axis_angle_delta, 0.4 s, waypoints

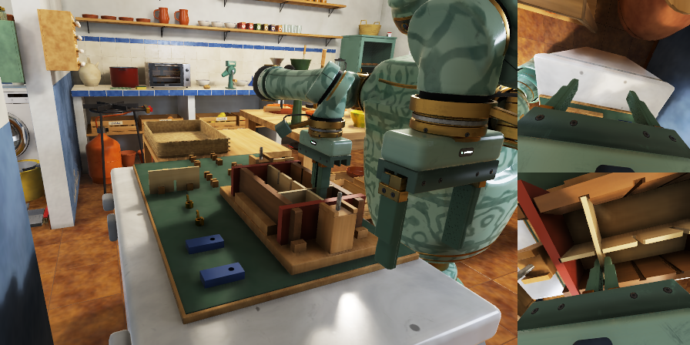R 406 73 91, 0 0 -100, 9 -100 0, 5. L 468 393 167, -1 0 -100, 100 9 -1, 88. Base. Camera 740 632 347, -32 -89 -32, -94 33 4

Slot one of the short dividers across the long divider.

right position: 0.0 -0.1 -0.2; rotation: 0.01 1.00 -0.01 0.5; gripper: 2.6
left position: 0.0 0.0 0.0
base: 0.0 0.0 0.0
